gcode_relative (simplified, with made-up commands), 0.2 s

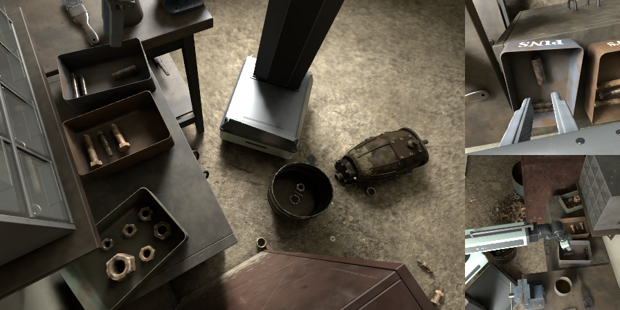R 536 -433 1039, 29 -26 -92, 67 74 0, 30. Camera 906 -47 1490, -35 -5 -93, -29 95 6

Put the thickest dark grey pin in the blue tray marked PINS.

G91 G1 X-12.6 Y11.3 Z0.1 A0.0 B0.0 C0.0 S69.8
